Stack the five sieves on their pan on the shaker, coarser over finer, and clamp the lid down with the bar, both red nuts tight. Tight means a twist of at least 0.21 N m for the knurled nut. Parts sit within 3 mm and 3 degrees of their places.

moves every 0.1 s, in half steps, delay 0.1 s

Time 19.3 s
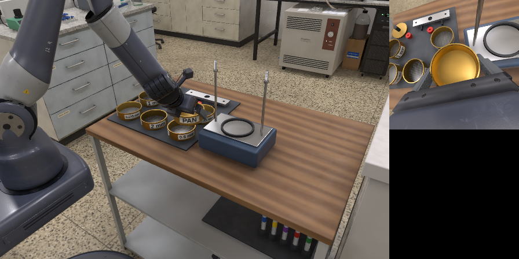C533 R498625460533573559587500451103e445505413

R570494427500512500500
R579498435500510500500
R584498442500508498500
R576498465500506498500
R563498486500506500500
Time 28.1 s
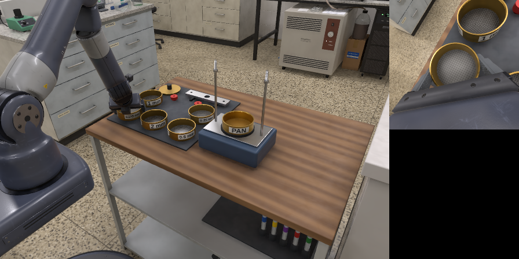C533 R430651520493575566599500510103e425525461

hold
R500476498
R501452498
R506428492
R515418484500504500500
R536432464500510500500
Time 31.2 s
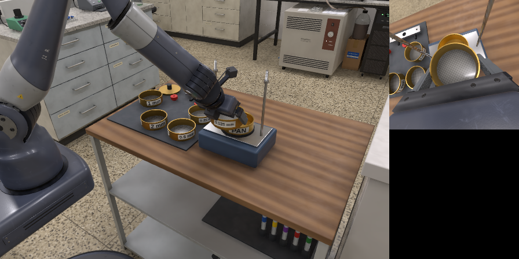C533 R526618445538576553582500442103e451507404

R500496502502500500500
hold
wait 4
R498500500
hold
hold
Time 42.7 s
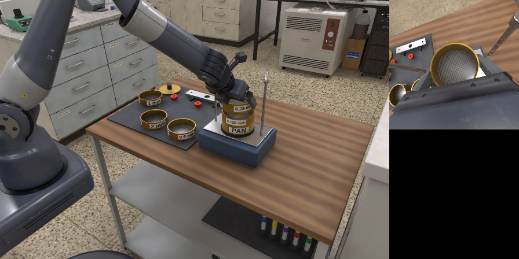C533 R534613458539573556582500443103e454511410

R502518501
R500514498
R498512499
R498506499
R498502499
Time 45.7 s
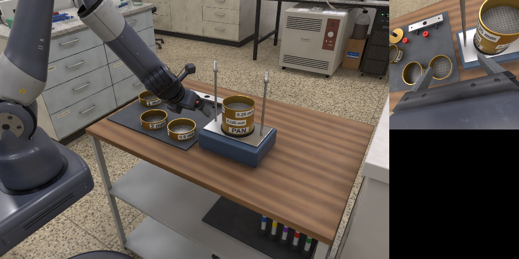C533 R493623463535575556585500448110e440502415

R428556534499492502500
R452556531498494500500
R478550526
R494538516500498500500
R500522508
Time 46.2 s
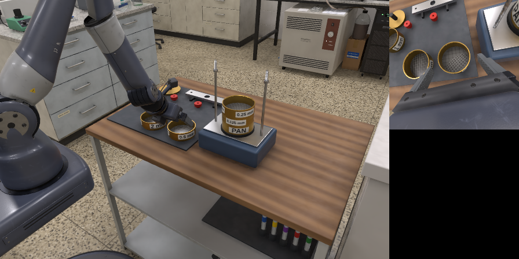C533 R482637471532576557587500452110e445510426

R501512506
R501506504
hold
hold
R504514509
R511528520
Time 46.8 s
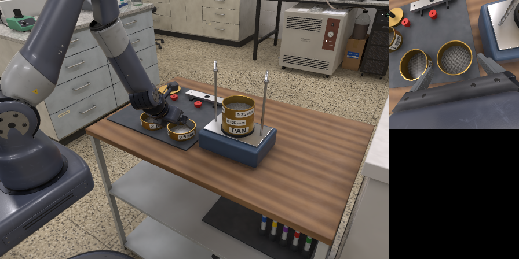C533 R483639472532576557588500452110e448513429

R514534523
R512534522
R511532520
R509530518
R507522513
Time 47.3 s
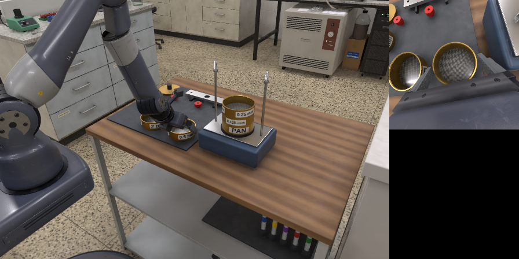C533 R486649479532576557588500452110e453522435

R503510505
R500502500
R500500500
hold
hold
R500498498500500500483
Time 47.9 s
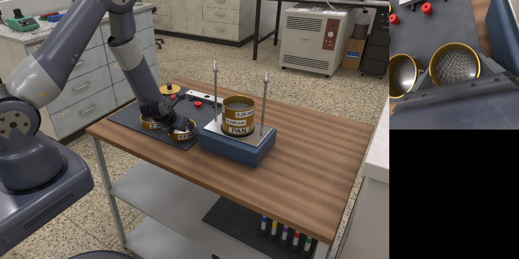C533 R487651480532576557588500452110e454524436

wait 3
R500498500
hold
hold
R500498498
hold
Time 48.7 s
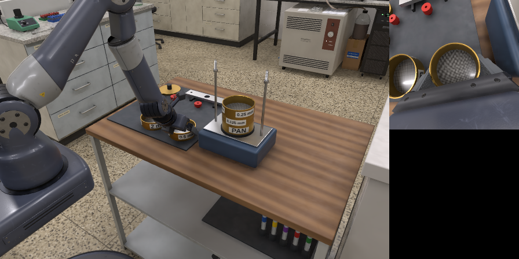C533 R487651480532576557588500452103e454524436

R500494498
R500476498
R500454498
R497430497
R498416492
R501410479500502500500
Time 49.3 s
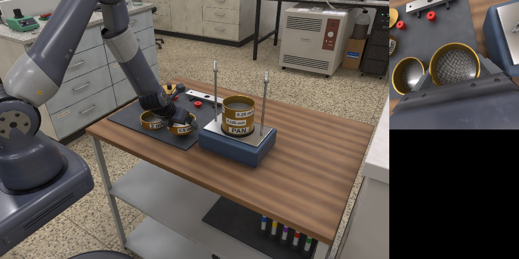C533 R487640480532576557588500452103e446512430

R503412464500504500500
R508416449502506500500
R510424440500508502500
R518428434500508502500
R531434433500506500500
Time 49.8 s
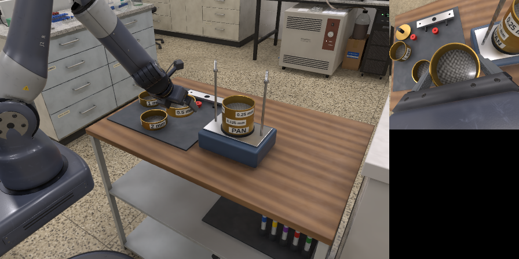C533 R489617467534576556585500447103e431497413

R545446433500506500500
R558458436
R572470441500504500500
R579478445
R584484450
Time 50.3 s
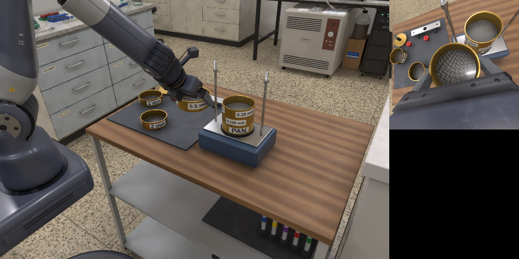C533 R505604450537576554582500443103e431495402

R583488459500502498500
R571492480
R557496504500502500500
R537500516
R520500514
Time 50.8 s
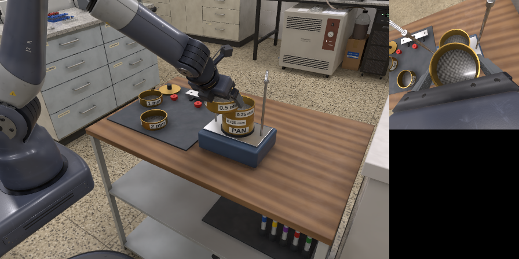C533 R524603444537576553582500442103e441500402

R508498508
R503498505
hold
hold
hold
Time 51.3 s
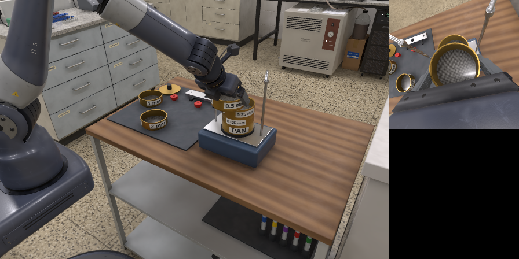C533 R526603446538576554582500442103e442501402

hold
hold
hold
R498500500
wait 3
R513500517
R526502537
R533504551
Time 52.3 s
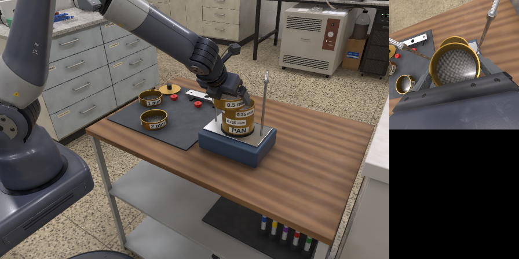C533 R529604450537576553582500443103e444503405

R536506553
R529516542
R519524526
R509524510
R500520502
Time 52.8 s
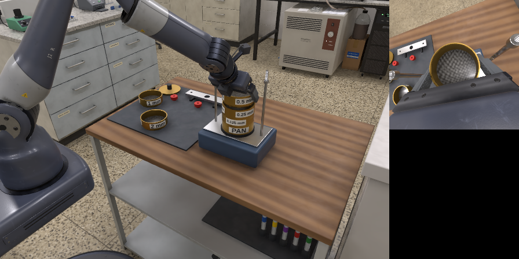C533 R536609460537576554582500442103e451509410

R498516499
R498512499
R498506499
R498506499
hold
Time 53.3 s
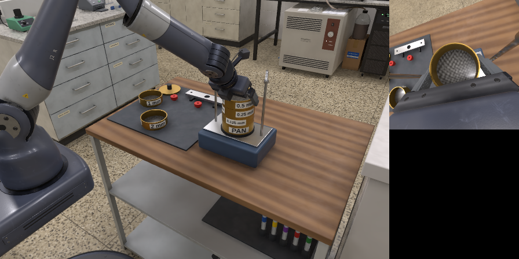C533 R536611460539575553582499442103e452510411

hold
R498504499500500502510
R498500499
hold
hold
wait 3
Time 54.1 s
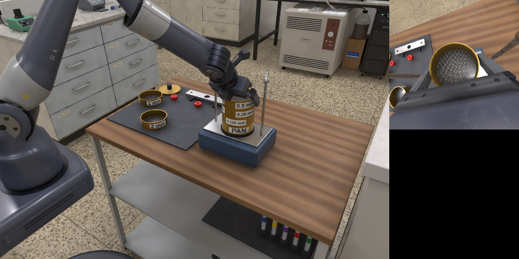C533 R536611460538575554582500442110e452510410

R491484488
R479466472
R466454453
R454456439
R437466444500496500500
R421484464500490500500
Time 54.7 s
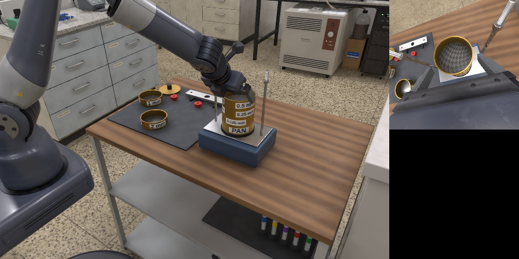C533 R527602449538575554582500443110e440500403

R416510500500486500500
R417532531500484500500
R419544547500484502500
R422544552502484501500
R424542558502482500500
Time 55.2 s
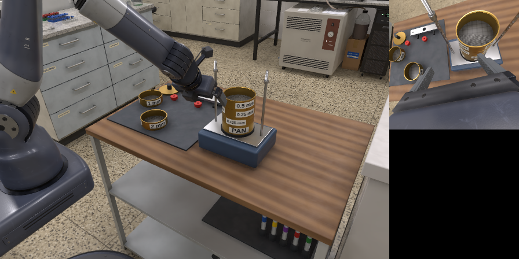C533 R505608454530575559589500454110e435498405

R427538562500482500500
R431532569500484500500
R434530574502484500500
R441524579502484500500
R446520581502484501500
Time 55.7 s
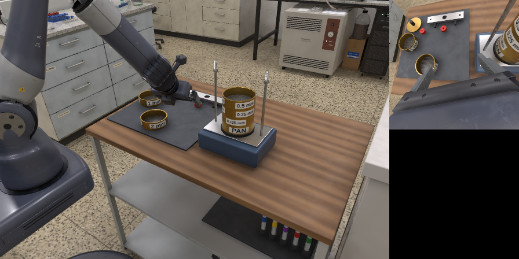C533 R485618473521574563595500469110e436501417

R447518583502484501500
R447520585502486500500
R448518587502486500500
R449518585500484500500
R449518585500484500500
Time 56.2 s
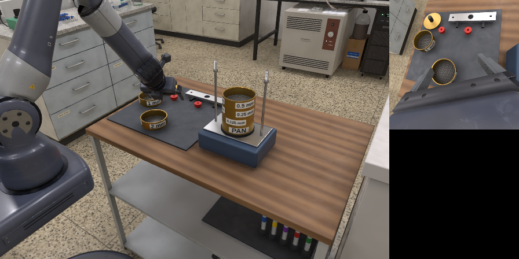C533 R471623497512574566598500483110e434506432

R449518585502486500500
R449518583502486500500
R449518583502484500500
R449518585502484500500
R452522582502486501500
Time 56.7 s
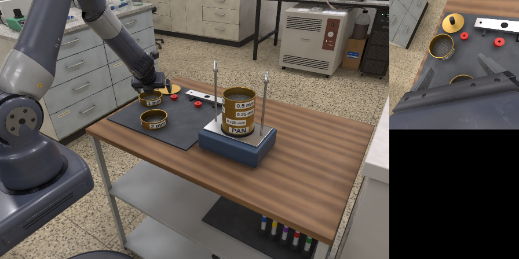C533 R456629521502574568600500497110e430514447

R465530564502490501500
R480534544
R492530527500498500500
R497520513
R501510504
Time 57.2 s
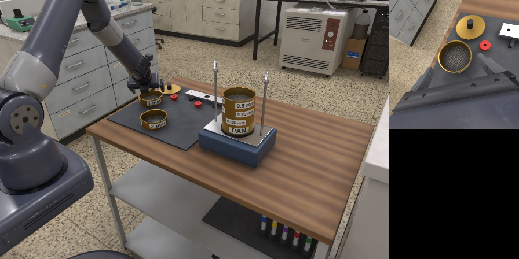C533 R450638536497573568600500504110e429523456

R500506500
hold
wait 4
R501498498
hold
hold
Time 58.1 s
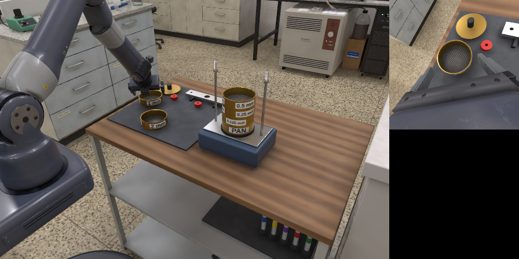C533 R450639536497573568600500504110e429523457

hold
R501508512
R500522525
R499530527
R498532525
R499530523
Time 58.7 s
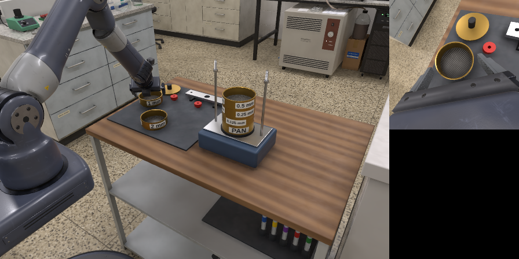C533 R450644541497573568600500504110e430530462

R500528518
R501518512502500500500
R500510506
hold
hold
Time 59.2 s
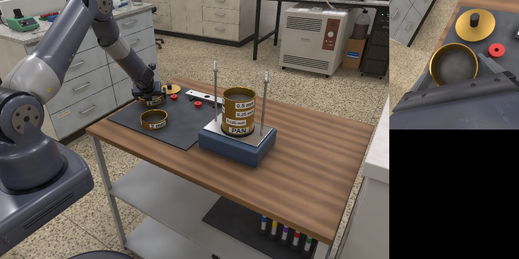C533 R450650546497573568600500504110e431535465

hold
R500498498500500500483
hold
hold
hold
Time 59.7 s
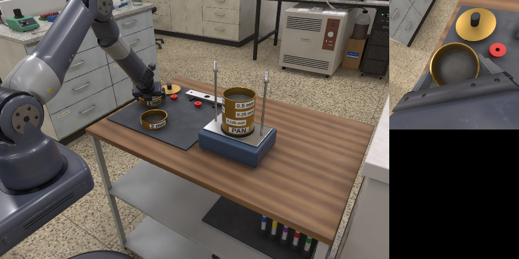C533 R450650546498573568600500504104e430535465

hold
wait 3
R500474498
R501446498
R502422493
R504414484500502500500
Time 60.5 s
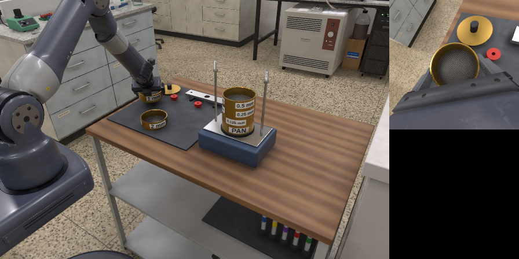C533 R450640545498573568600500504103e429528461

R517420459500506500500
R530436431500512500500
R541452416500514500500
R543464409500516500500
R544466404500516500500
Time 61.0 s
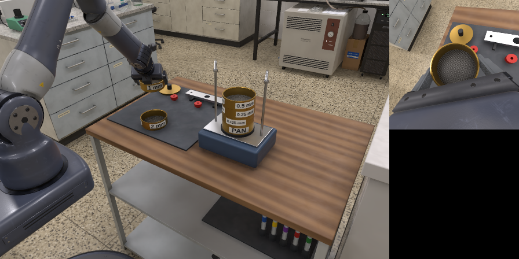C533 R458624527505573568600500493103e428512446

R543466407500516500500
R543468407500516500500
R544468404500516500500
R544466404500516500500
R544466404500518500500
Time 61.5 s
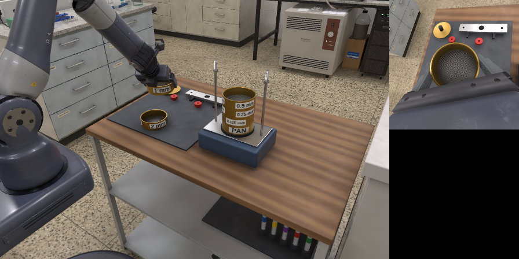C533 R470615502515573567597500478103e428501428

R543468407500518500500
R541468409500516500500
R543468407500516500500
R545468406498516500500
R550468409498516500500
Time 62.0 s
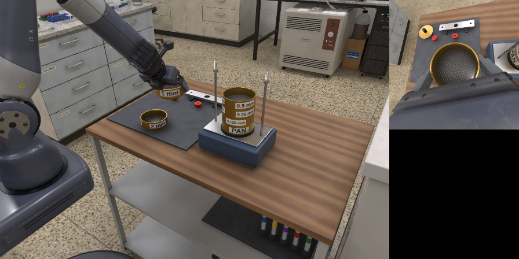C533 R482606476525573564593500463103e425494412

R554470412500516500500
R562472419500516500500
R569472423500514500500
R577476429500512498500
R583478436500512498500
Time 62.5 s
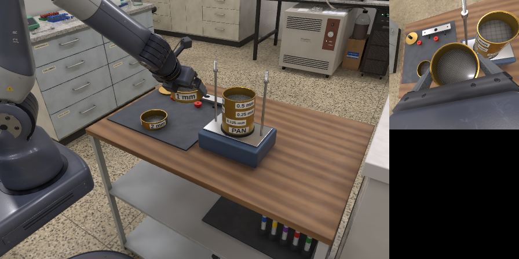C533 R500598453534573560587500451103e425493402

R588478441500512500500
R590480447500512500500
R582488471500510500500
R568494500500506498500
R545498514
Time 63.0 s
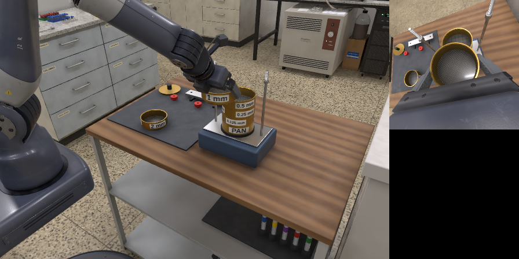C533 R522595443539573556582500443103e435497400

R526498514
R511498510
R504498507
hold
R500500500
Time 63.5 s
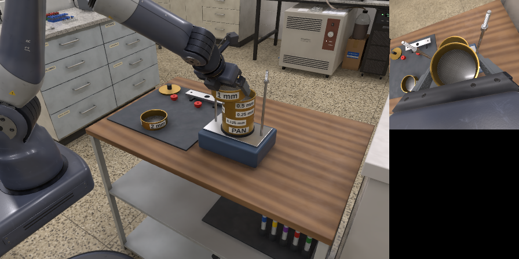C533 R526595446539573556582500443103e438498401

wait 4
R498498500
hold
R498498500
hold
hold
R511500518
R523502535
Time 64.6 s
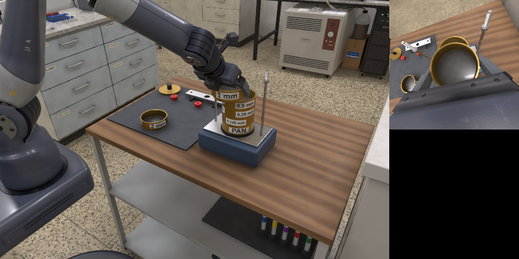C533 R526595446540573556582500443103e439499402

R533504550
R535504551
R526514539500502500500
R516524523
R507524511
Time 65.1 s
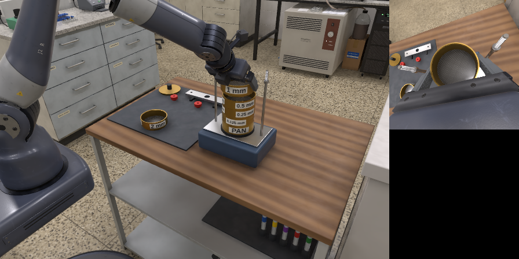C533 R534598458539573556581500442103e446504408

R502518501
R498514499
R498512499
hold
hold
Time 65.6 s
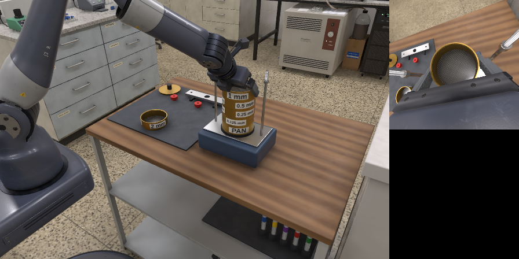C533 R535603459540573556581500442103e448506409

R498502499500500500510
R498500499
hold
hold
R500498498
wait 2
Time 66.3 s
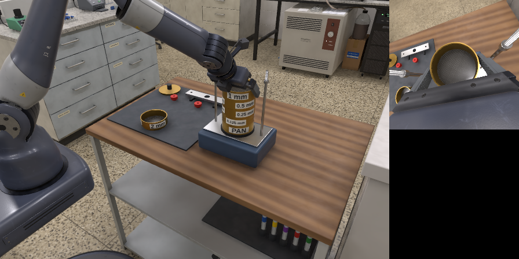C533 R535603459540573556581500442110e448506409

hold
R491484488
R481466472
R468452454
R456452449500498500500
R437474464500494500500
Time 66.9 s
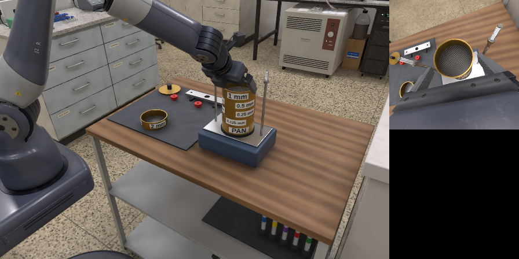C533 R529594450540573556582500442110e439499403

R423506490500492500500
R421534515499490502500
R426550533499488502500
R428556543498486500500
R426556543498486500500
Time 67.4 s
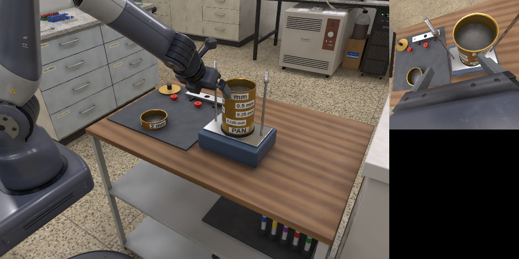C533 R508603455533574559587500451110e433497405

R424552544500486500500
R424548544500486500500
R421546546498484500500
R421542546499484502500
R417542547499484502500
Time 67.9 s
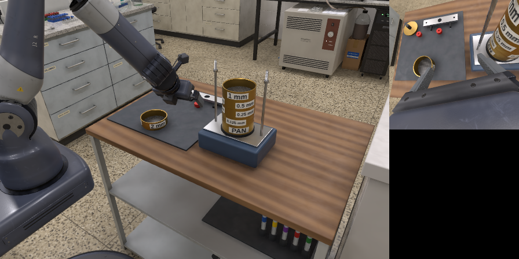C533 R487616468524575562593500464110e435499413

R419540547500484500500
R421536546500484500500
R419538547498482500500
R421540546498484500500
R429542546500486502500
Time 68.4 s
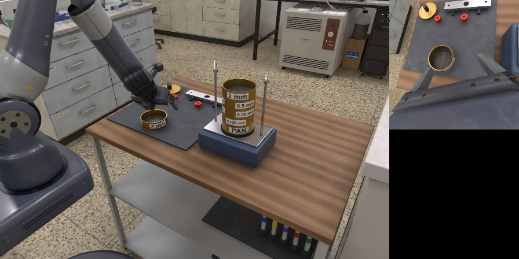C533 R465628482515576564598499478110e434503426

R448544540500488502500
R473544532
R491532521500498500500
R497520511
R499510504
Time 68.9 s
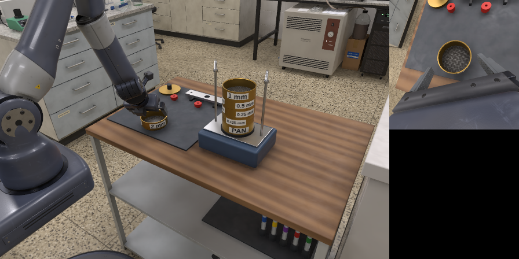C533 R457638490511576564599500484110e436511438

R500506502
hold
hold
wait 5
R502512510
R504526524
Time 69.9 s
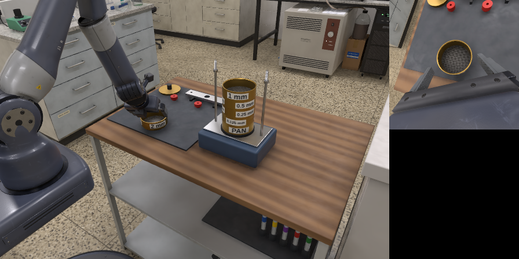C533 R457639491511576564599500484110e437513440

R505534528
R504534524
R503532520
R502528518
R503518514
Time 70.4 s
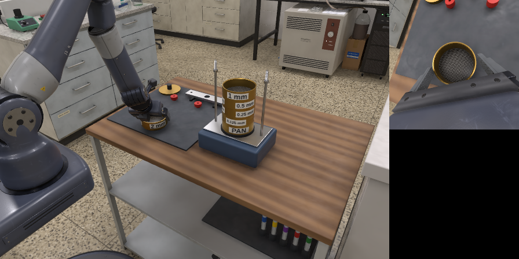C533 R458648498510576564599500484110e441521448

R501510506
hold
hold
hold
R500498498500500500483
hold
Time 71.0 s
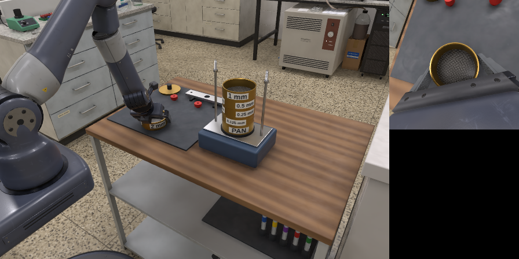C533 R458651499510576564599500484110e441523449

hold
hold
hold
hold
R500476500
R500448498
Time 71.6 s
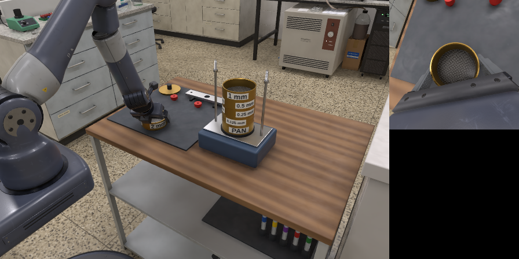C533 R459649500510576564599500484103e440521448

R501422496
R506410490
R520412472500506500500
R536420454502512500500
R547428439502516500500
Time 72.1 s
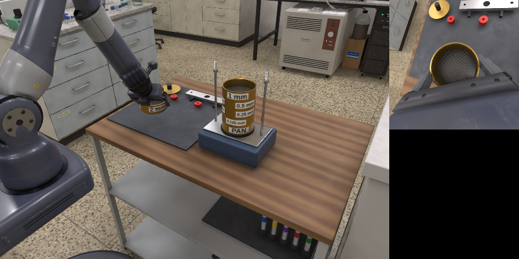C533 R463626494514576564598500479103e431504431

R551434434500518500500
R553436431500518500500
R553438431500518500500
R553436431500518500500
R555436431500518500500
